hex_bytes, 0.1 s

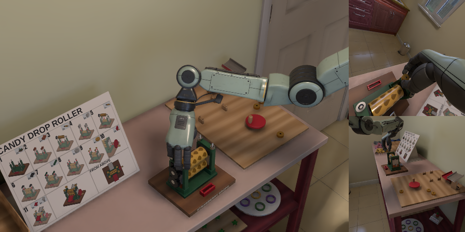R 34 1185 1154, 1 100 0, -25 0 -97, 17, tips 19 39 148, 31 75 149, 8 75 149, -13 49 70. Base. Camera 1358, 0 66 75, 100 0 0

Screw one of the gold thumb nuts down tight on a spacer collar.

80680480080B8029A2FBC8048207F38027EB7F97FE7F47FD7F98067F4800800800
